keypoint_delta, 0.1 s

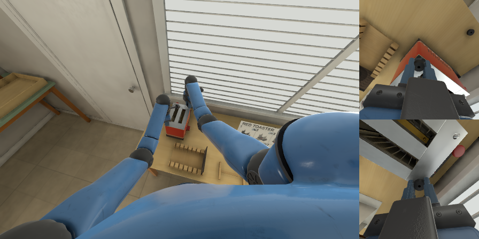R 71 709 617, 0 100 -1, -49 1 87, 24. L -91 713 458, 0 100 0, -25 0 97, 23. Base. Camera 914, 0 83 56, 100 0 0

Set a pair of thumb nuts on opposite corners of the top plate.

R500503500489500521511499481 L500502500506500479494500524 B500500500
